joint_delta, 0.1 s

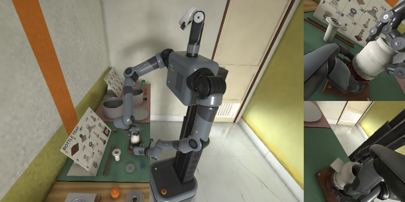R joints 62 27 -99 85 100 -77 -127, 369 -77 128, 0 0 -100, -97 -23 0, 61, tips 17 8 124, 27 85 125, 6 86 125, -13 40 67. L joints 4 17 -67 63 42 21 58, 368 -65 41, 0 -93 -38, -99 -5 12, 35, tips 17 -12 123, 27 -82 125, 6 -45 63, -14 -42 57. Torso joints 878. Base. Camera 501 663 930, -28 -79 -54, -95 30 4

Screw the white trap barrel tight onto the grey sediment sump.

R490515513504510516533480t500507500i500494500m500494500r500500499 L500500500500500500500484t505468493i497532492m500500500r500500500 B500500500
